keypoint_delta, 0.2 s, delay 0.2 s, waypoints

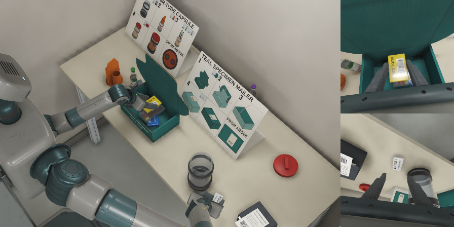R 158 1822 794, 30 79 54, -87 0 49, 67. L -110 1809 1265, 47 79 40, 64 0 -77, 55. Base. Camera 2697, -1 83 55, 100 1 0

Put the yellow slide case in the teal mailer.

R501500500 L500542500495500508507501493 B500500500
